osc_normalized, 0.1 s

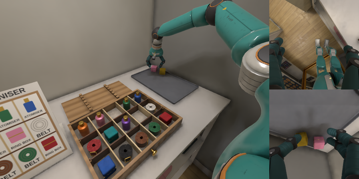R 230 -794 950, -2 -27 -96, 98 -21 4, 55, tips 0 -37 146, 12 35 147, -12 36 147. L 465 201 1062, 1 0 -100, 0 -100 0, 126, tips 0 75 145, 12 -74 147, -12 -74 147. Base. Camera 307 32 1323, 7 -81 -58, -100 -8 -2

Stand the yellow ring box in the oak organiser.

[-0.105, -0.098, -0.002, 0.005, 0.000, 0.026, 0.12, 0.000, 0.000, 0.000, 0.000, 0.000, 0.000, 0.000, 0.000, 0.000, 0.000, 0.000, 0.000, 0.000, 0.000, 0.000, -1.00, 0.000, 0.000, 0.000, 0.000, 0.000, 0.000, 0.000, 0.000, 0.000, 0.000, 0.000, 0.000]
